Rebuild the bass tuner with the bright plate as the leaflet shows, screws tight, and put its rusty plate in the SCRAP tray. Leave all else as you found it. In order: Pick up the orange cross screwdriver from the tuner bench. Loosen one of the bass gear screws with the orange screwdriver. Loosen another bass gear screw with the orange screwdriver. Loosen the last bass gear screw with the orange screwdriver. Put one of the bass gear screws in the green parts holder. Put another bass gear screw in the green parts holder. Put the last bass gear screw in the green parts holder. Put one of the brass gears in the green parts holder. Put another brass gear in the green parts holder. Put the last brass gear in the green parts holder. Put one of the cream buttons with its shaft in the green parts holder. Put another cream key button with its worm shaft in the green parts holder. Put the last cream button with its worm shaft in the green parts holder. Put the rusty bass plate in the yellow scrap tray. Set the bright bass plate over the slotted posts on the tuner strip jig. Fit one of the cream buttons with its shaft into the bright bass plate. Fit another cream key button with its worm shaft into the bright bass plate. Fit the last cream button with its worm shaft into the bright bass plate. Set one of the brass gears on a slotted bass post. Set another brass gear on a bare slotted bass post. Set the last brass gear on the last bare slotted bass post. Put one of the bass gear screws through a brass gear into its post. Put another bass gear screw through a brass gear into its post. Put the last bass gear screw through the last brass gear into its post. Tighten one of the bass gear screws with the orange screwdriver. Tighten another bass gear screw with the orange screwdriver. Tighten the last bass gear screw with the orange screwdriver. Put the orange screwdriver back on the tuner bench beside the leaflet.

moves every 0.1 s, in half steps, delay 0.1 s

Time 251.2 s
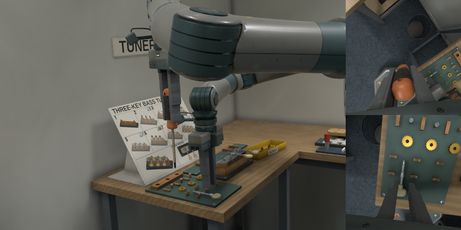C510 R520606522501600501558499581022e562528595 L496544478501600500456500590033e513497397

R500506500
hold
hold
hold
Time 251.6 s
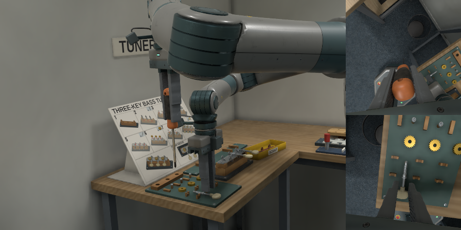C510 R520607521500600500558500581022e562529594 L496543478501600500456500590033e513497398

R503510500500498500500
R503522500
R503528500498496501500
R503524500
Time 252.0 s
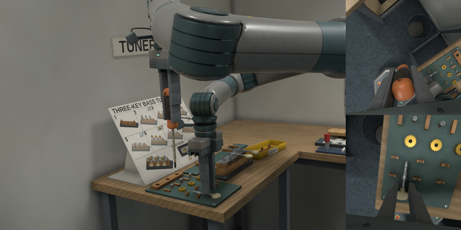C510 R520610521501600500558500582022e562530594 L496543478501600500456500590033e513497397

R503516500
R503510500
hold
hold
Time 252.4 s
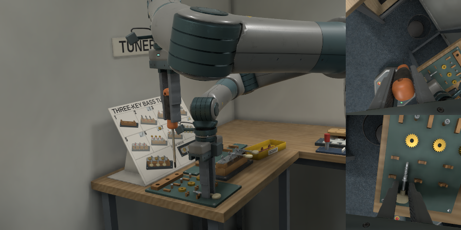C510 R520613521500600499557501582022e563532594 L496543478501600500456500590033e513497397

hold
R503498500500500500478
hold
hold
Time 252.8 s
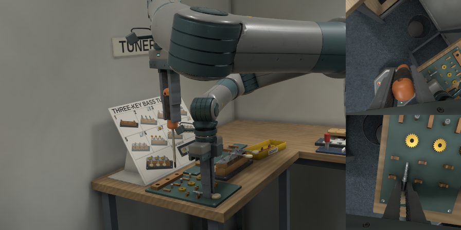C510 R520613521500600499557501582010e563532594 L496543478501600500456500590033e513497397

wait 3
R503486500
R507474503
R517456510
R535448522500502500500
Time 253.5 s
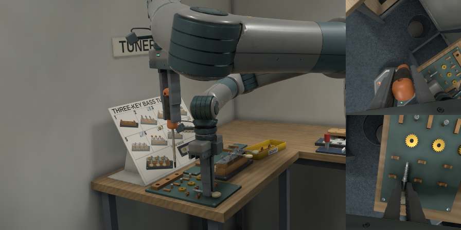C510 R520611521500600499557500582010e563532594 L496543478501600500456500590033e513497397

R560452548
R584462575
R602474597502502499500
R611480608
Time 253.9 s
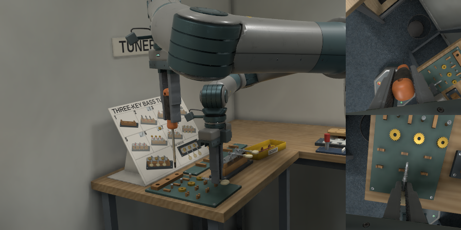C510 R529604529499600499557501582010e566528603 L496543478501600500456500590033e513497397

R612484615
R608488617
R597492615
R587496608
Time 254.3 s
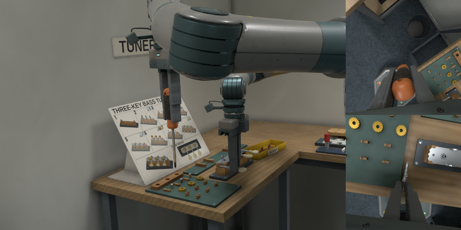C510 R546601547499600500558501582010e577525623 L496543478501600500456500590033e513497397

R566498588
R549500566
R529500538
hold
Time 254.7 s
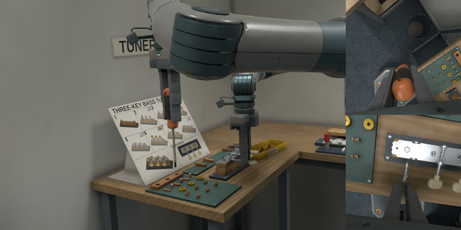C510 R556601561500600500558500582010e590524637 L497543478501600500456500590033e513497397

hold
R504498502
hold
hold
hold
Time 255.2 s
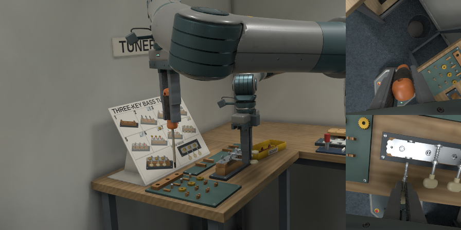C510 R557601562500600500558500582010e592524639 L496543478501600500456500590033e513497397

hold
R495498506
R485498513
R478498518
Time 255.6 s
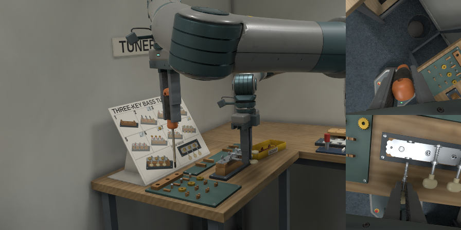C510 R557601563500600500558500582010e592524639 L496543478501600500456500590033e513497397

R476498522
R476498522
R476498522
R478498518
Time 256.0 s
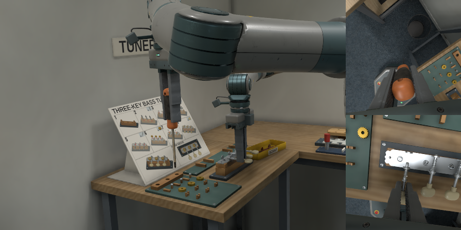C510 R553601566500600500558500582010e593523640 L496543478501600500456500590033e513497397

R481498515e502494503
R485498513e498490501
R486498512
hold
